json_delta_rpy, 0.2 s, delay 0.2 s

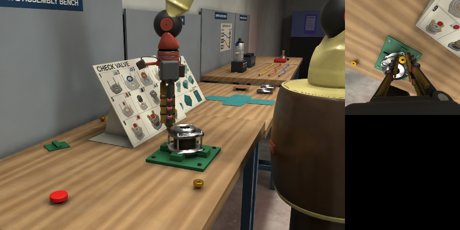R 516 -10 116, 0 -1 -100, 21 -98 1, 23. Base. Camera 424 967 390, 8 -96 -26, -100 -8 0

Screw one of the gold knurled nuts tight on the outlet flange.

{"arm": {"grip": 0.26}}
